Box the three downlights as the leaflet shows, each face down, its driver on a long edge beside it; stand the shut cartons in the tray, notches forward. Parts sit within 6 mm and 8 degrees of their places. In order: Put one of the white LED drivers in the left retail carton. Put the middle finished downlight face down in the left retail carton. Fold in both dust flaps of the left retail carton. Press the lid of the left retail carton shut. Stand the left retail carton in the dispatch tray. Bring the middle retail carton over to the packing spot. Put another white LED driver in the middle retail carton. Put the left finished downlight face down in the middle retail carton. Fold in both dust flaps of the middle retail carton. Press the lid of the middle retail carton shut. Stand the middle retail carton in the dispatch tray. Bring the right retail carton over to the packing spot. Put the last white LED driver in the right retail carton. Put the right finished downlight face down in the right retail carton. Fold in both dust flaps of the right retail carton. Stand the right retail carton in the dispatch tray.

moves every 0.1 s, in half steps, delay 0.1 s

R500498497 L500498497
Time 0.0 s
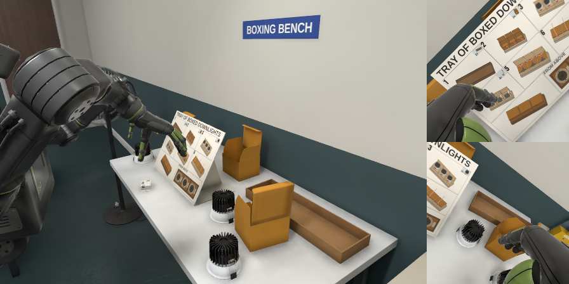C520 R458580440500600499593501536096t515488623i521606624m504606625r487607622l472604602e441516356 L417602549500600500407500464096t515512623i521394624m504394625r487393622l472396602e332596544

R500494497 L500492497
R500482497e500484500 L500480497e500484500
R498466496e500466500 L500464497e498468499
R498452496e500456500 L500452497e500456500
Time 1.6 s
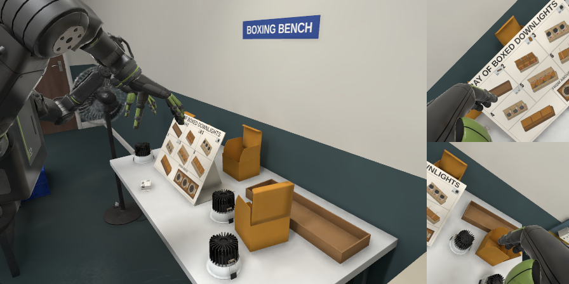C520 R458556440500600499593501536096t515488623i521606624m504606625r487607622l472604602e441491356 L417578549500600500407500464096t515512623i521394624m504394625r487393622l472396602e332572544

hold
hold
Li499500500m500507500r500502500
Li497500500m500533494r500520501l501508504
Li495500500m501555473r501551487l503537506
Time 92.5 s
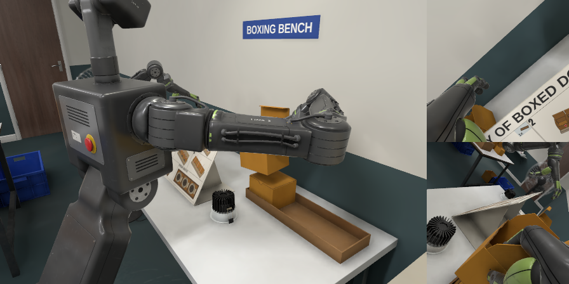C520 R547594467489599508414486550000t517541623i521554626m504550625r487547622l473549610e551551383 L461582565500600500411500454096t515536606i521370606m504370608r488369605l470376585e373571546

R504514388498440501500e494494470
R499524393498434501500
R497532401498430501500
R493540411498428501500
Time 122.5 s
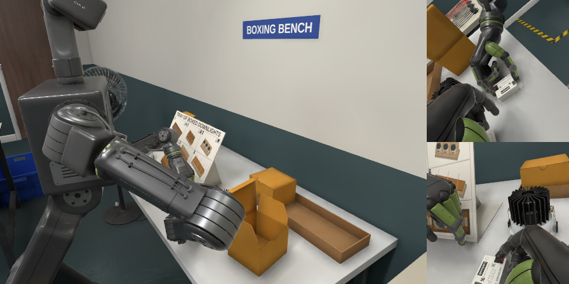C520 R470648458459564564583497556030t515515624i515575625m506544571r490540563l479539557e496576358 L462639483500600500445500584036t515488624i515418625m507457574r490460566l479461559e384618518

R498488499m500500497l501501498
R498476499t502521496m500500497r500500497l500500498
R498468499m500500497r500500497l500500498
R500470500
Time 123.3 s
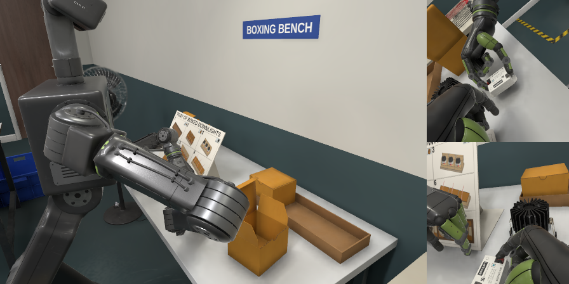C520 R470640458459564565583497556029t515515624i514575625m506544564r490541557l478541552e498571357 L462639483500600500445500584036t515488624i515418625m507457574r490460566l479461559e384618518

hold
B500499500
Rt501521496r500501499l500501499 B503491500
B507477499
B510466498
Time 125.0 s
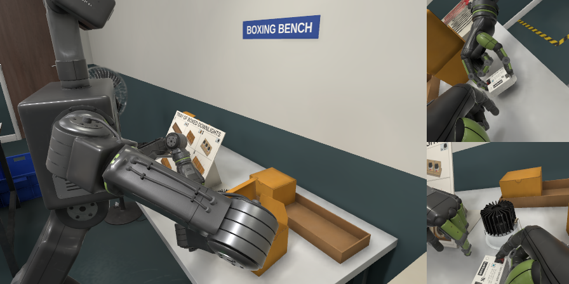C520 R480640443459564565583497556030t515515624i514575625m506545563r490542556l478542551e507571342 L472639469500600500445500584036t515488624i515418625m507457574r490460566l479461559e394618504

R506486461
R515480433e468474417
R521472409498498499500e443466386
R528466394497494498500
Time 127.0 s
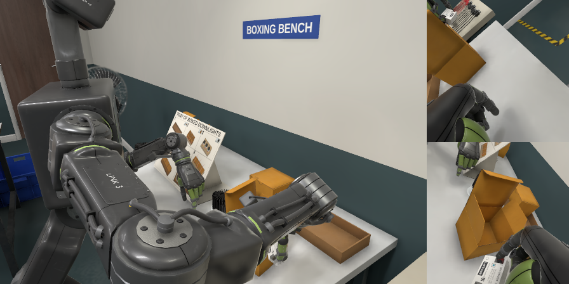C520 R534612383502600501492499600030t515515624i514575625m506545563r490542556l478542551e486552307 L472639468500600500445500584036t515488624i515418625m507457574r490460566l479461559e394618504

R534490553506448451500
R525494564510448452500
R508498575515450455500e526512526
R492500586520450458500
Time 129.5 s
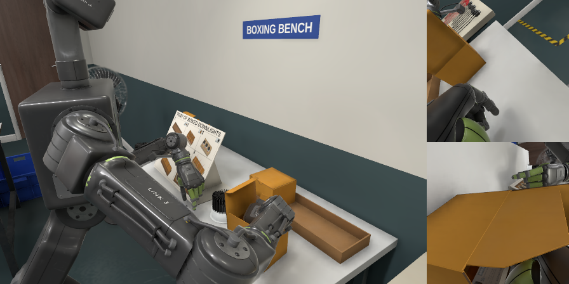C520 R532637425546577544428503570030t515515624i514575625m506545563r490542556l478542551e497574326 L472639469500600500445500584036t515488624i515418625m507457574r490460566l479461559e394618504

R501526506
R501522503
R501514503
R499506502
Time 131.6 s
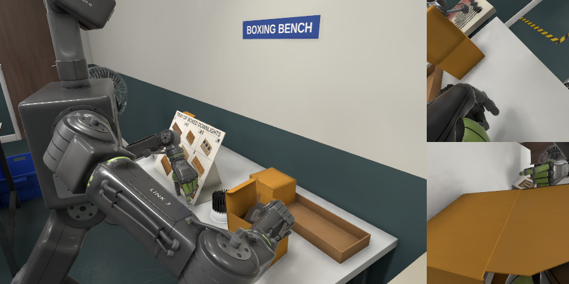C520 R532637425547577544428503570039t515509624i514584625m506543574r490540565l478540558e497573326 L464639479499600500441500581036t515488624i515418625m507457574r490460566l479461559e382613508

R497408479 L435514584500460500500e399460472
R497402479499502502500 L438510584500460500500e413464465
R494396480497508505500 L444500583500464500500
R490390486492514509500 L451490578502472501500
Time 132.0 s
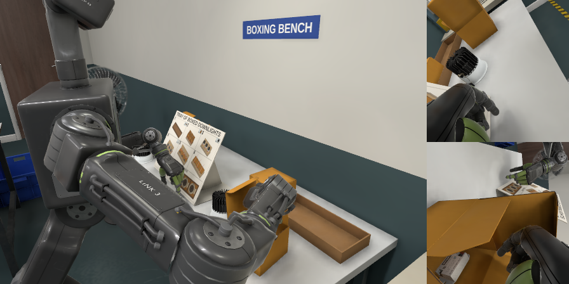C520 R531618421547577544429503570039t515510624i514584625m506543574r490540566l479539559e496563319 L450641498500600499421501561036t515488624i515418625m507457574r490460566l479461559e361605503

R477392506488524514500e509442497 L465486561502484501500
R463400531486532522500 L478486541
R450422558484538528500 L490492520
R443446580483542530500
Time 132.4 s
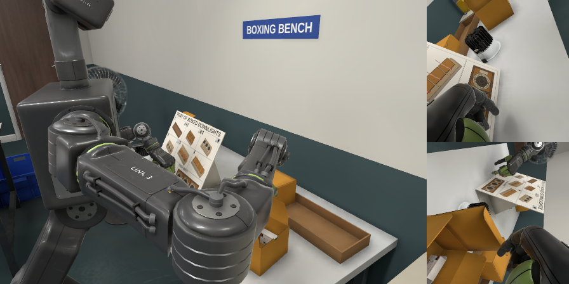C520 R525593423544586526445502583039t515510624i514584625m506543574r490540566l479540559e501549322 L442639512500600499413500550036t515488624i515418625m507457574r490460566l479461559e354600502

R439474594486544532500
R438494603491546532500
R440516602493544533500e547490619
R443532602495544533500
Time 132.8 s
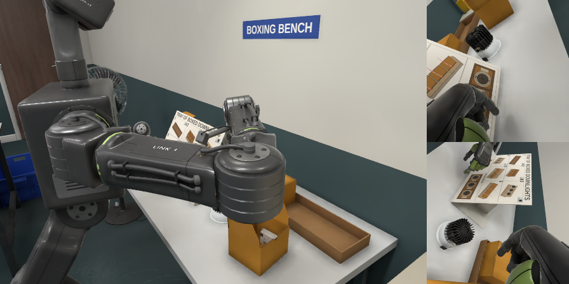C520 R512589443528596505474502597039t515510624i514584625m506543574r490540566l479540559e513545346 L442639512499600500413500550036t515488624i515418625m507457574r490460566l479461559e354599502

R450550594498542532500
R461566585501542532500
R477580564503538528500
R489588546505534525500
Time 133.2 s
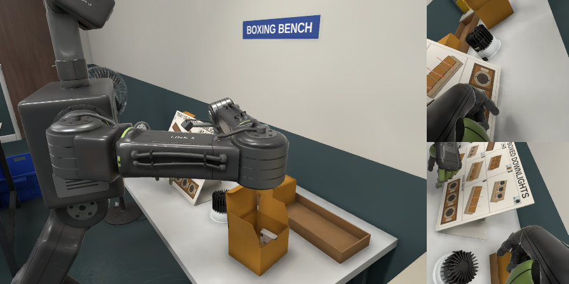C520 R502602463505600498505502600039t515510624i514584625m506543574r490540566l479540559e516554367 L442639512499600499413500550036t515488624i515418625m507457574r490460566l479461559e354599502

R500574522505526518500
R506554506504516512500e493536503
R504528498
R501508496502502501500
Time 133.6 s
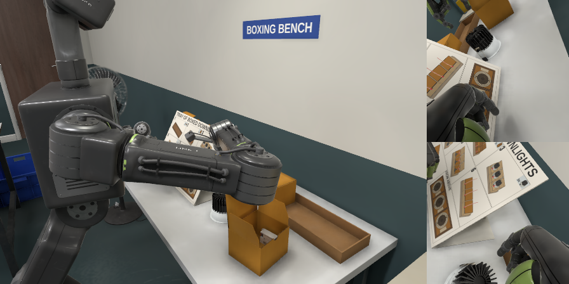C520 R501615468493600500520501598039t515510624i514584625m506543574r490540566l479540559e515562369 L442639512499600499413500550036t515488624i515418625m507457574r490460566l479461559e354599502

hold
hold
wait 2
R501498496
hold
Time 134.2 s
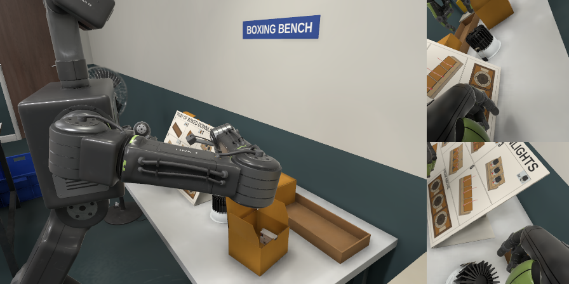C520 R501617468493600501521501598039t515510624i514584625m506543574r490540566l479540559e515562368 L442639512499600499413500550036t515488624i515418625m507457574r490460566l479461559e354600502

hold
R499498497
L499498497
hold
R499502497t500489500i500511500
R499510497t500483500i500516500
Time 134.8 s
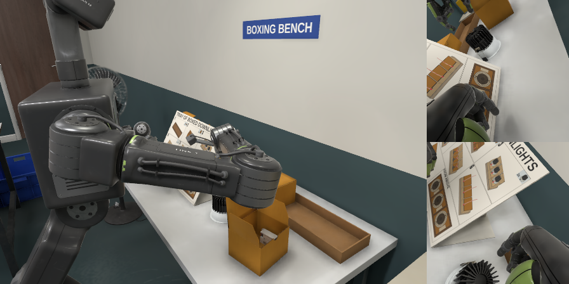C520 R502617467493600501521501598043t515507624i514587625m506543574r490540566l479540559e515563368 L442639512499600499413500550036t515488624i515418625m507457574r490460566l479461559e354600502

R502522497i500514500
R502538497i501507500
R501548498
R499550497
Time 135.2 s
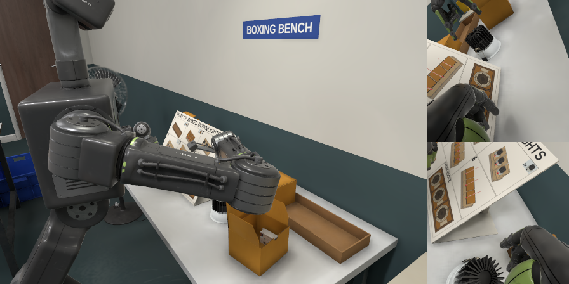C520 R502625467493600501521501598064t515493624i515600625m506543574r490540566l479540559e514567368 L442639512499600499413500550036t515488624i515418625m507457574r490460566l479461559e354600502

R499546497
R499536497
R499526497
R499514497
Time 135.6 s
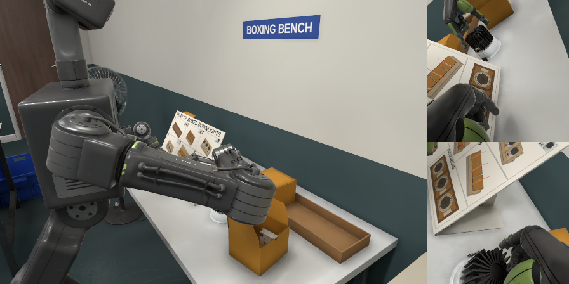C520 R502633467493600501521501598064t515493624i515600626m506543574r490540566l479540559e512571368 L442639512499600499413500550036t515488624i515418625m507457574r490460566l479461559e354600502

R500506500
hold
R499498497
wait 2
Rt500505500i499497500
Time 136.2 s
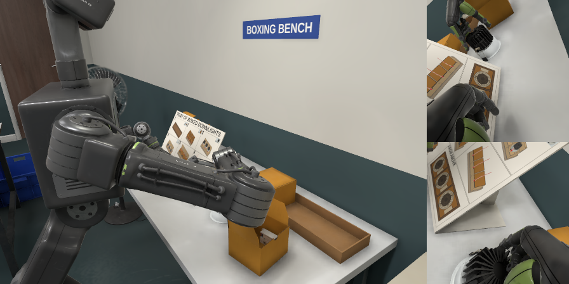C520 R502634467493600501521501598064t515493624i515600626m506543574r490540566l479540559e512573368 L442639512499600499413500550036t515488624i515418625m507457574r490460566l479461559e354600502

hold
Rt500505500i500503499
hold
Rt500512501i500494501m500500499r500500499l500500499
Rt501526501i501477503m500500497r500500497l500500497
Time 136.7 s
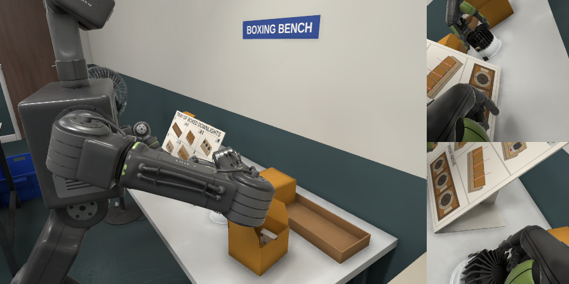C520 R502634467493600501521501598058t515498624i515598626m506543574r490540566l479540559e512573368 L442639512499600499413500550036t515488624i515418625m507457574r490460566l479461559e354600502

Rt502538498i502465501
Rt502539498i502469500m500500497r500500497l501500497
R499496497t502540497i501471499m500500497r500500497l501501498
R499492497t502540496m500500497l501501498
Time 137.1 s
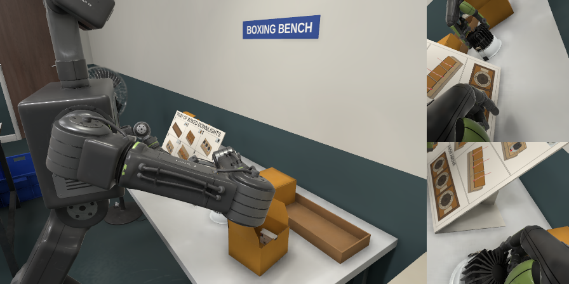C520 R502634467493600500521501598051t515500625i516589628m506544571r490540562l479540556e512572369 L442639512499600499413500550036t515488624i515418625m507457574r490460566l479461559e354600502

R498480499m500500497r500500497l500500498
R498460499501500498500e508474498
R502438494t503537496m500500497r500501497l500500498e513458494
R504416486
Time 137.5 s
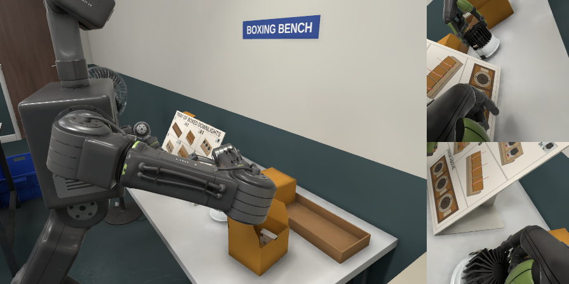C520 R502628467493600501521501598050t514502625i515590627m506544567r490540559l479540554e513567368 L442639512499600499413500550036t515488624i515418625m507457574r490460566l479461559e354599502

R505402477i502471499m500500497l500501498
R509390468r499501498 L499496497
R513386458
R517386452m500501499r499501499l500501499
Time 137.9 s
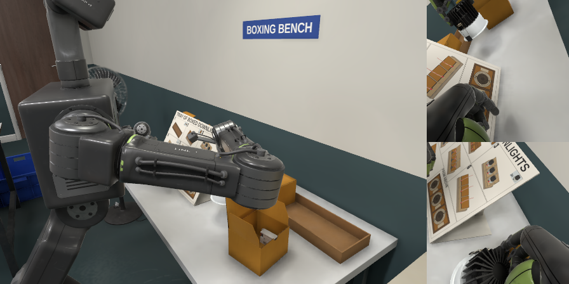C520 R504607462494600501521500598050t515503625i516590627m506544564r490542557l478541551e516555361 L442639512499600499413500550036t515488624i515418625m507457574r490460566l479461559e354600502

R523390446e497436446
R528394439
R534400434
R539408425
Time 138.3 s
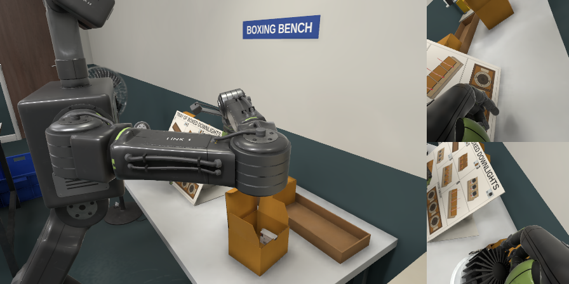C520 R509584450494600501521500598050t515503625i516591627m506545563r490542556l478542551e514543348 L442639512499600499413500550036t515488624i515418625m507457574r490460566l479461559e354599502

R546420418
R552436410500502500500
R556458403500504500500
R559486402499508502500e464502431
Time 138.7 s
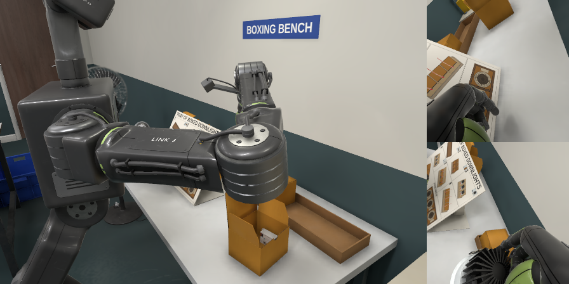C520 R518570434494600501522500598050t515503625i516591627m506545563r490542556l478542551e510540337 L442639512499600499413500550036t515488624i515418625m507457574r490460566l479461559e354599502

R554520411499510502500e463516435
R541556429500510500500e467530448
R521580457500510500500e473530461
R500596486500508500500e483534479 L500500500500498500500
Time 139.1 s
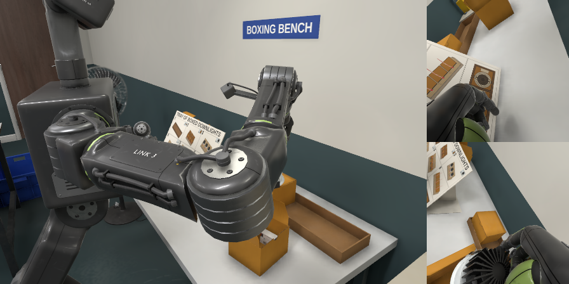C520 R530576414493600502529500596050t515503625i516590627m506545563r490542556l478542551e500545321 L442639511499600500413500550036t515488624i515418625m507457574r490460566l479461559e354599502

R488586507498506499500t504536496r500501500e494528494
R484560513498504499500
R487534513500502500500
hold
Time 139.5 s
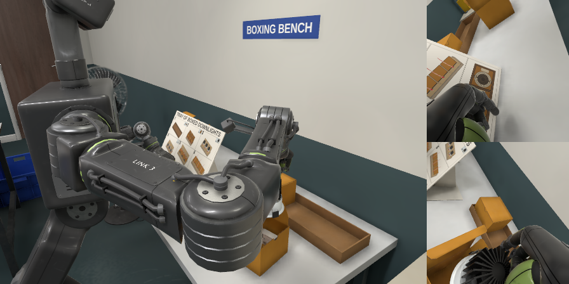C520 R528592415493600501533501595050t516503625i516590627m506545563r490543556l478542551e500549320 L442639512499600500413500549036t515488624i515418625m507457574r490460566l479461559e354600502

hold
R498496499
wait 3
R499498502
hold
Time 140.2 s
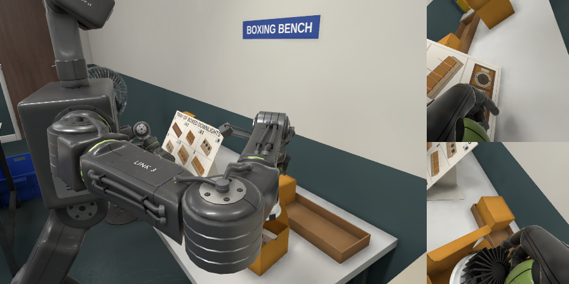C520 R528594416493600502533501594050t516503625i516590627m506545563r490543556l478542551e500550321 L442639512499600500413500549036t515488624i515418625m507457574r490460566l479461559e354600502

hold
hold
R497504501
R493516503498500499500
R488534507498500496500
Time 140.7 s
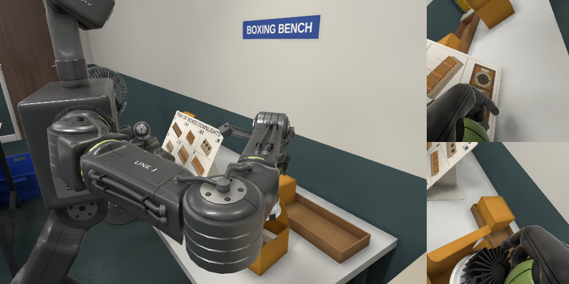C520 R527595416493600501533501594050t516503625i516590627m506545563r490543556l478542551e500551321 L442639512499600500413500549036t515488624i515418625m507457574r490460566l479461559e354600502

R487546508498498496500
R488552507t501536496
R492552505499500497500
R494550498499498497500
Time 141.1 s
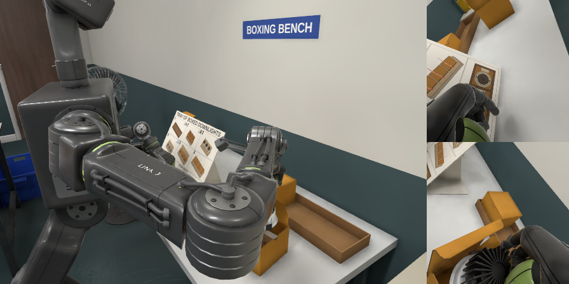C520 R525606418495600500532502595050t516503625i516590627m506545563r490543556l478542551e500555322 L442639512499600500413500549036t515488624i515418625m507457574r490460566l479461559e354600502

R493546496500492500500
R494538494500482500500
R492534495500472500500
R493532496500466500500e505506508
